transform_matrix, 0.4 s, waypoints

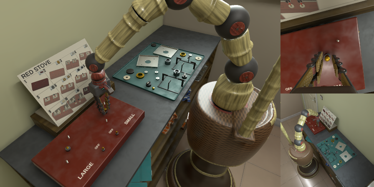R 629 187 106, 0 0 -100, -41 -91 0, 28. Base. Camera 235 768 816, 24 -70 -67, -95 -31 -2
matrix: 0.910 -0.414 0.000 0.629 -0.414 -0.910 -0.002 0.187 0.001 0.002 -1.000 0.106; gripper: 0.028
base: 0.000 0.000 0.000

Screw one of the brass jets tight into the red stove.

matrix: 0.877 0.480 0.000 0.629 0.480 -0.877 -0.002 0.186 -0.001 0.002 -1.000 0.106
